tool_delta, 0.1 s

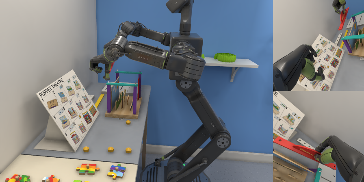R -156 314 1500, -1 100 2, -100 -1 10, 1, tips 15 37 124, 24 52 126, 6 54 126, -10 42 58, -21 40 53. L -158 311 1100, -18 96 19, 66 26 -70, 26, tips 16 -18 107, 16 -76 108, 6 -43 74, -10 -40 66, -21 -39 59. Base. Camera 1413, 1 32 95, 100 -2 0

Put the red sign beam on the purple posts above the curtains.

R515443500501500501499t501508498i499495498m500498498r500500500l500500500 L500500500500500500501t500500500i500500500m500499499r500500499l500500500 B500500500
